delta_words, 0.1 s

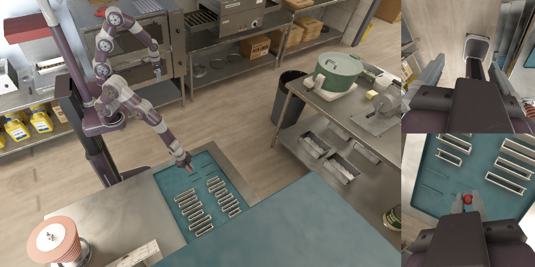R -67 1244 814, 39 91 -12, -44 7 -90, 20. L -303 976 1422, 0 100 0, 34 0 -94, 94. Base. Camera 1398, 0 75 67, 100 0 0

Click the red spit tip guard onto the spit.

R left 29 up 16 near 46 tipaway 1 cw 7 tipleft 3 close 20 L right 0 tipaway 0 B500500500
